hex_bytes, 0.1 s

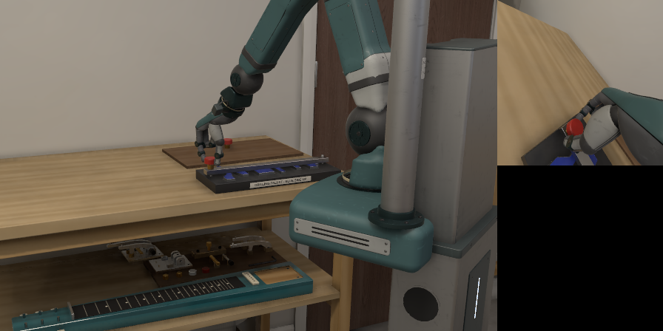R -93 384 1486, 0 100 0, -70 0 71, 22, tips 16 20 125, 16 69 125, 6 44 69. Base. Camera 454, 0 26 97, 100 -1 0

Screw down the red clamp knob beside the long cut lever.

800800800800800800D937B283880083E7D5800800800800800800800
